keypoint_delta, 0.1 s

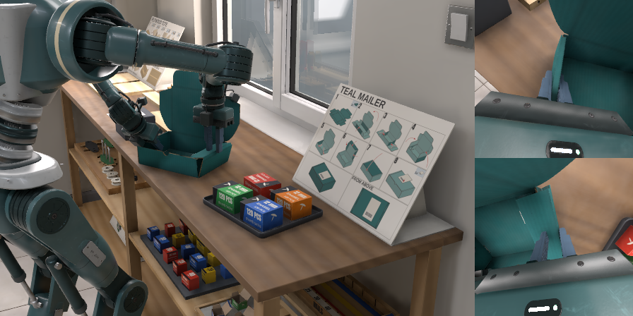R -73 596 1640, 0 100 -1, 85 -1 -52, 23. L -257 639 1767, 36 72 59, 85 -1 -52, 9. Base. Camera 669, 0 36 93, 100 1 0

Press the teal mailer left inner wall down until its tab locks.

R502516500504501494497500499 L501512502496502500504502496 B500500500
